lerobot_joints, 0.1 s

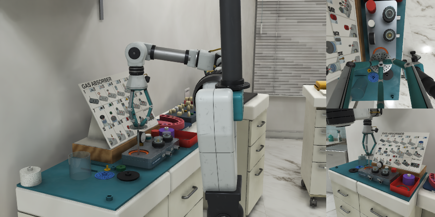R joints 57 96 -45 98 -86 98 51, 388 -533 182, 0 0 -100, -68 73 0, 13, tips 0 -13 198, 13 7 199, -10 6 199. Torso joints 323. Base. Camera -52 1100 665, 19 -95 -24, -98 -20 -1
{"j1.pos": 57.0, "j2.pos": 95.6, "j3.pos": -45.2, "j4.pos": 98.4, "j5.pos": -85.8, "j6.pos": 98.1, "j7.pos": 51.3, "grip.pos": 8, "thumb_x.pos": 0.0, "thumb_y.pos": -12.7, "thumb_z.pos": 198.3, "index_x.pos": 12.8, "index_y.pos": 6.9, "index_z.pos": 199.0, "middle_x.pos": -10.3, "middle_y.pos": 6.3, "middle_z.pos": 198.9, "t1.pos": 322.9, "forward.pos": 0.0, "left.pos": 0.0, "turn_left.pos": 0.0}

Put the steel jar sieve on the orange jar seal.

{"j1.pos": 56.7, "j2.pos": 95.6, "j3.pos": -45.6, "j4.pos": 98.5, "j5.pos": -85.8, "j6.pos": 97.3, "j7.pos": 51.4, "grip.pos": 0, "thumb_x.pos": 0.0, "thumb_y.pos": -0.2, "thumb_z.pos": 194.1, "index_x.pos": -5.3, "index_y.pos": -3.8, "index_z.pos": 191.1, "middle_x.pos": 6.4, "middle_y.pos": -2.1, "middle_z.pos": 191.9, "t1.pos": 322.9, "forward.pos": -0.1, "left.pos": -0.1, "turn_left.pos": 0.0}
